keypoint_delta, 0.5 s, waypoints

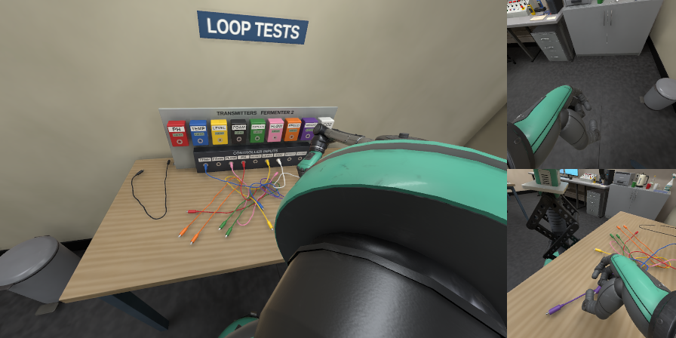R 264 461 465, 26 85 -45, -88 1 -48, 12, tips 17 28 106, 18 66 107, 6 44 75, -10 40 66, -21 39 60. L -565 383 -174, -13 89 44, 79 -18 59, 9, tips 17 -30 107, 18 -65 107, 7 -43 74, -10 -40 66, -21 -39 59. Base. Head -52 37. Camera 557, 4 64 77, 100 -6 0

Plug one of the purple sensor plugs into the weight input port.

R523527455535501563562500537t500499500i500500500m500500500r500500500l500500500 L500500500503499503496500498t500500500i500500500m500499499r500500500l501500499 E500500
